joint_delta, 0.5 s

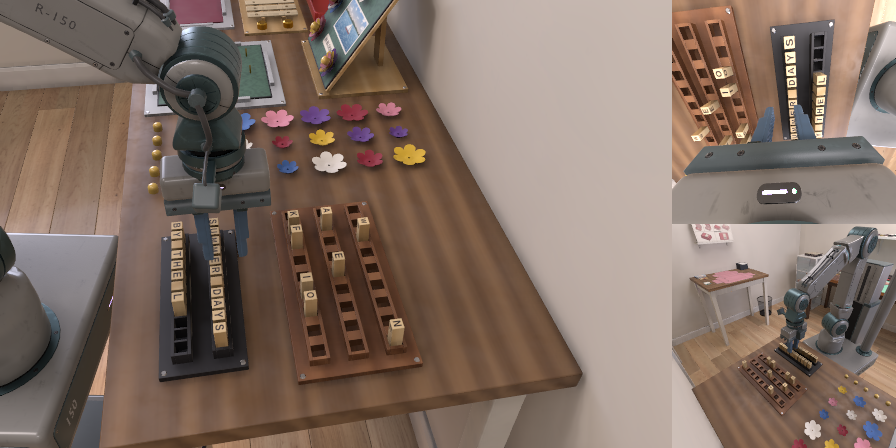R joints 15 -6 20 128 2 58 -97, 374 32 90, 0 -1 -100, -98 -19 0, 28. Torso joints 316. Camera 495 -490 611, 1 73 -68, 100 1 3

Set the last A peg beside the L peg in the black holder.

R424660564332431519673500
